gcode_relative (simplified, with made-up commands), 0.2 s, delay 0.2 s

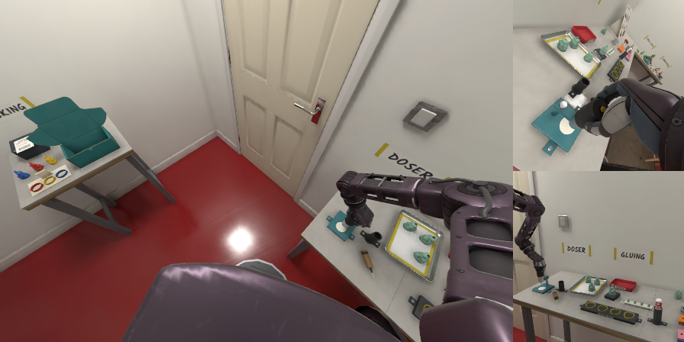R 428 -276 139, 0 0 -100, -39 -92 0, 32, tips 13 17 105, 20 62 106, 4 61 105, -9 36 47, -18 35 43. Base. Camera 118 19 786, 52 17 -84, 30 -95 0

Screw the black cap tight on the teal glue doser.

G91 G1 X0.2 Y-0.1 Z0.9 A0.0 B0.0 C2.6 S35.3
M100 (thumb) -0.5 -10.0 0.9
M100 (index) -0.3 6.3 0.4
M100 (middle) 0.0 5.7 0.6
M100 (ring) 0.1 -1.1 -0.4
